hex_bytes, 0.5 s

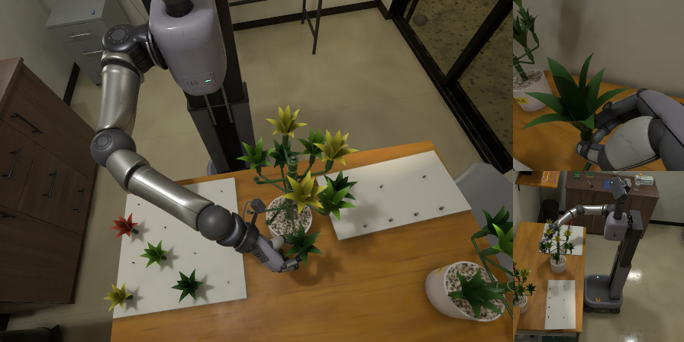R 44 601 119, 76 56 33, 30 15 -94, 7, tips 14 28 104, 20 47 105, 5 48 104, -9 36 47. Base. Camera 807, -8 88 47, 100 9 0

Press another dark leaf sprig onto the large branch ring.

8107FC7F3800800800CB380F6FC8418278AF83A80186E810800800800800800800
